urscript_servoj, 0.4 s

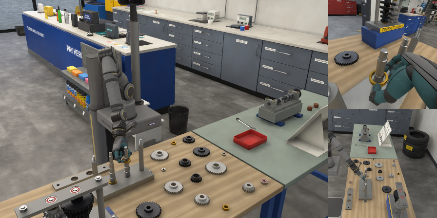R joints 66 24 35 129 21 -20 18, 471 -223 935, 53 21 -82, 37 -93 0, 19, tips 14 17 91, 14 61 92, 5 37 57. Torso joints 575. Base. Camera 1540 -784 1733, -74 53 -41, 58 81 0
servoj([1.1467, 0.4220, 0.6061, 2.2473, 0.3655, -0.3454, 0.3108])
rq_move(194)
set_thumb([0.014, 0.017, 0.091])
set_index([0.014, 0.061, 0.092])
set_middle([0.005, 0.037, 0.057])
set_torso([0.575])
set_base([0.000, 0.000, 0.0000])

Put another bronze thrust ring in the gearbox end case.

servoj([1.1322, 0.6473, 0.5782, 2.2157, 0.2786, -0.5174, 0.2918])
rq_move(206)
set_thumb([0.014, 0.018, 0.090])
set_index([0.015, 0.056, 0.090])
set_middle([0.005, 0.037, 0.056])
